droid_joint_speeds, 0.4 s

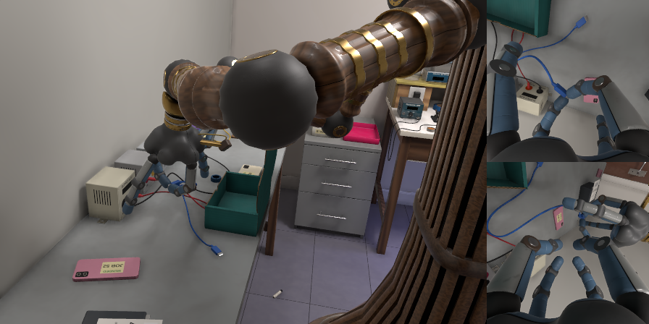R joints 53 22 -69 115 62 -75 -15, 636 27 1035, 26 81 -52, 54 33 78, 35, tips 0 -28 179, 27 0 179, 0 27 179, -27 0 179. L joints 55 80 -106 118 68 -69 36, 624 183 977, 17 -15 -97, -83 50 -22, 2, tips 0 10 162, 115 0 177, 0 -12 163, -116 0 177. Torso joints 441. Base. Camera 329 1040 1465, 13 -90 -42, -98 -17 5

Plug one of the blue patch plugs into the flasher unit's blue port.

[-0.08, 0.00, -0.01, -0.06, -0.04, 0.08, 0.01, 0.82, 0.000, 0.000, 0.000, 0.000, 0.000, 0.000, 0.000, 0.000, 0.000, 0.000, 0.000, 0.000, 0.08, -0.12, 0.02, -0.23, 0.28, 0.72, -1.54, 1.00, 0.000, 0.000, 0.000, 0.000, 0.000, 0.000, 0.000, 0.000, 0.000, 0.000, 0.000, 0.000, 0.000, 0.000, 0.000, 0.000]
